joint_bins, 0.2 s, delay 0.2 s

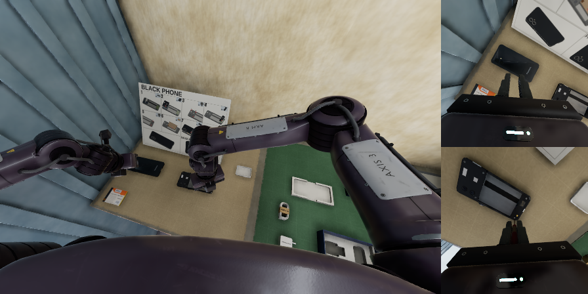R joints 85 -1 -108 92 -72 -5 -23, 358 75 905, 0 0 -100, 44 -90 0, 10. L joints 95 96 -114 130 -54 -31 -51, 402 382 971, 44 12 -89, 26 -97 0, 17. Torso joints 809. Base. Head 5 54. Camera 127 9 1510, 58 5 -81, 9 -100 0

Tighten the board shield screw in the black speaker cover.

128 128 129 128 127 129 211 0 129 128 129 128 126 128 129 40 127 128 128 128 128 128
